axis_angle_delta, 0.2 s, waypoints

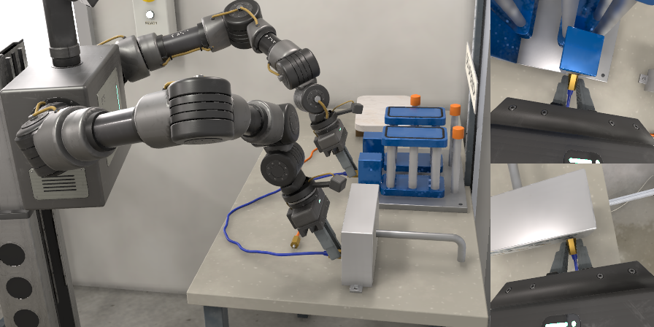R 607 -286 60, 45 -10 -89, -21 -98 0, 17. L 687 93 60, 45 -10 -89, -21 -98 0, 17. Base. Camera 492 -1485 771, -4 92 -40, 100 2 -6

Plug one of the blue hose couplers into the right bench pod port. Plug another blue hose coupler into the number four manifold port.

right position: -0.4 0.1 0.1; rotation: 0.18 0.97 0.19 0.4; gripper: 0.0
left position: -0.4 0.1 0.1; rotation: 0.24 0.86 -0.45 0.4; gripper: 0.0
base: 0.0 0.0 0.0
